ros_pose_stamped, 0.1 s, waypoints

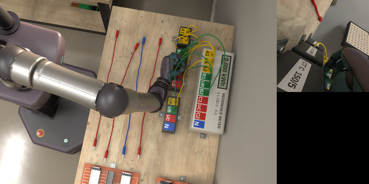R 586 262 79, 73 65 -19, -67 75 -2, 0, tips 16 38 106, 18 57 108, 7 45 64, -10 43 57, -22 41 51. Base. Camera 540 -175 1435, -7 19 -98, 96 28 -2
pose: {position: {x: 0.5863, y: 0.2621, z: 0.0791}, orientation: {x: -0.281, y: 0.719, z: 0.220, w: 0.597}}
gripper: {position: 0.0000}
thumb: {thumb_x: 0.0163, thumb_y: 0.0376, thumb_z: 0.1057}
index: {index_x: 0.0184, index_y: 0.0569, index_z: 0.1084}
middle: {middle_x: 0.0067, middle_y: 0.0446, middle_z: 0.0638}
ring: {ring_x: -0.0098, ring_y: 0.0426, ring_z: 0.0567}
little: {little_x: -0.0218, little_y: 0.0411, little_z: 0.0515}
base: {forward: 0.0000, left: 0.0000, turn_left: 0.000}

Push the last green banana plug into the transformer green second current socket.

pose: {position: {x: 0.5817, y: 0.2566, z: 0.0831}, orientation: {x: -0.284, y: 0.716, z: 0.216, w: 0.600}}
gripper: {position: 0.0108}
thumb: {thumb_x: 0.0174, thumb_y: 0.0273, thumb_z: 0.1081}
index: {index_x: 0.0173, index_y: 0.0657, index_z: 0.1075}
middle: {middle_x: 0.0062, middle_y: 0.0436, middle_z: 0.0734}
ring: {ring_x: -0.0099, ring_y: 0.0407, ring_z: 0.0623}
little: {little_x: -0.0212, little_y: 0.0396, little_z: 0.0576}
base: {forward: 0.0002, left: 0.0000, turn_left: 0.000}
